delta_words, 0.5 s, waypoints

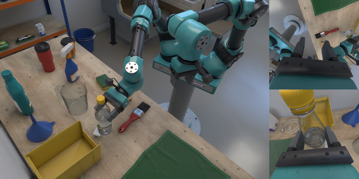R -103 663 502, -62 32 -71, -75 0 66, 61. L 192 521 553, 0 100 0, -94 0 -33, 51. Camera 841, 2 72 69, 100 -3 0

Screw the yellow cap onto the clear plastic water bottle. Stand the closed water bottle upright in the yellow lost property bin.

R left 64 up 49 near 67 tipaway 0 close 6 L right 0
